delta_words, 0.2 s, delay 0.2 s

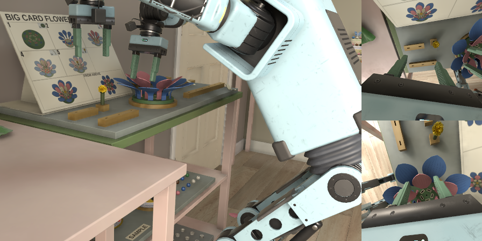R -107 171 1193, -12 97 -22, -89 -1 45, 59. L -233 94 1063, 1 100 0, 76 0 65, 71. Base. Camera 1085, 1 25 97, 100 -5 0

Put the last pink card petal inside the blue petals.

R right 16 up 49 away 24 tipaway 3 tipright 1 L right 0 B500500500
